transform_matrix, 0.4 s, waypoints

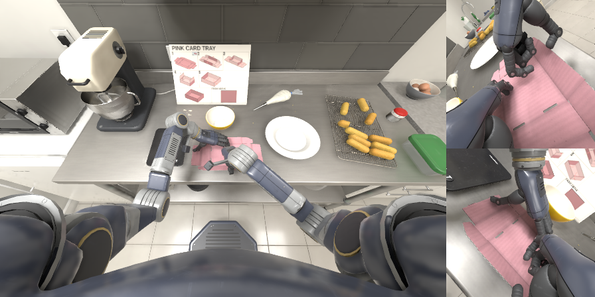R 394 -20 27, -10 -2 -99, 96 25 -11, 26, tips 15 19 106, 16 77 107, 6 44 74, -10 40 66, -22 39 60. L 491 57 -2, 2 -2 -100, -8 100 -2, 96, tips 16 36 107, 21 -130 107, 8 -127 109, -13 -131 105, -31 -124 85. Base. Head 0 58. Camera 100 1 640, 53 0 -85, 0 -100 0
right matrix: -0.252 0.962 -0.103 0.394 0.968 0.251 -0.025 -0.020 0.002 -0.106 -0.994 0.027; gripper: 0.026; thumb: 0.015 0.019 0.106; index: 0.016 0.077 0.107; middle: 0.006 0.044 0.074; ring: -0.010 0.040 0.066; little: -0.022 0.039 0.060
left matrix: -0.996 -0.085 0.020 0.491 -0.085 0.996 -0.020 0.057 -0.018 -0.021 -1.000 -0.002; gripper: 0.096; thumb: 0.016 0.036 0.107; index: 0.021 -0.130 0.107; middle: 0.008 -0.127 0.109; ring: -0.013 -0.131 0.105; little: -0.031 -0.124 0.085
base: 0.000 0.000 0.000
head: 0.000 1.013

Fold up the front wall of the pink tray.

right matrix: -0.253 0.958 -0.137 0.387 0.967 0.250 -0.037 -0.021 -0.001 -0.142 -0.990 0.027; gripper: 0.027; thumb: 0.016 0.017 0.106
left matrix: -0.996 -0.087 -0.004 0.485 -0.087 0.996 0.034 0.059 0.001 0.034 -0.999 -0.016; thumb: 0.017 0.036 0.107; index: 0.021 -0.129 0.107; middle: 0.007 -0.118 0.116; ring: -0.013 -0.130 0.104; little: -0.031 -0.125 0.083
head: 0.000 1.009
